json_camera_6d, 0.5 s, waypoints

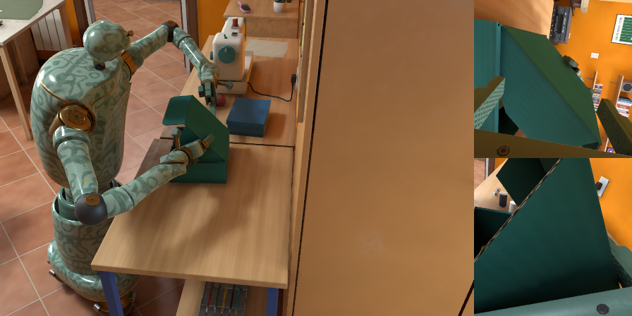R -136 -55 1625, 31 -38 87, 85 -30 -43, 98. L -101 -201 1771, 8 73 -68, -11 -67 -74, 105. Base. Camera 1026, 0 -82 -58
{"right": {"position": [-0.136, -0.055, 1.625], "rotation": [-0.428, -0.875, -0.227, 0.849, -0.303, -0.433], "gripper": 0.098}, "left": {"position": [-0.101, -0.201, 1.771], "rotation": [0.991, -0.133, -0.025, -0.108, -0.668, -0.737], "gripper": 0.105}, "base": [0.000, 0.000, 0.000]}

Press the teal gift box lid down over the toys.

{"right": {"position": [-0.136, -0.055, 1.625], "rotation": [-0.426, -0.875, -0.229, 0.850, -0.300, -0.434], "gripper": 0.098}, "left": {"position": [-0.070, -0.197, 1.771], "rotation": [0.899, -0.292, -0.326, -0.438, -0.575, -0.691], "gripper": 0.105}, "base": [0.000, 0.000, 0.000]}
